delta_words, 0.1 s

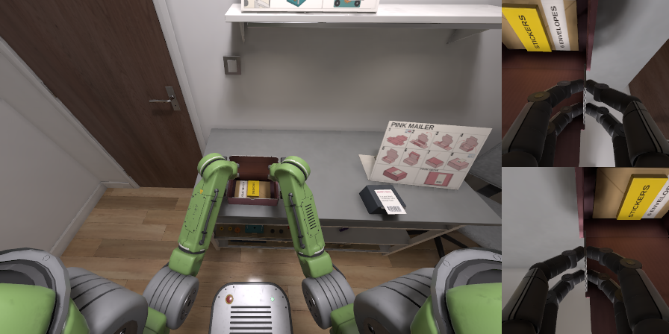R 114 553 435, 1 78 63, -100 0 1, 0, tips 18 -6 146, 18 7 146, -18 6 146, -18 -6 146. L -92 552 444, 2 78 63, -100 0 4, 0, tips 18 5 145, 18 -7 145, -18 -7 146, -18 5 145. Base. Head 0 50. Camera 713, 0 77 64, 100 0 0

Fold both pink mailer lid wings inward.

R left 2 down 16 near 15 tipaway 11 cw 5 tipleft 2t500521488i500470481m500469481r500528482 L right 2 down 16 near 16 tipaway 11 ccw 5 tipright 2t500481489i500527483m500530482r500472482 B500500500
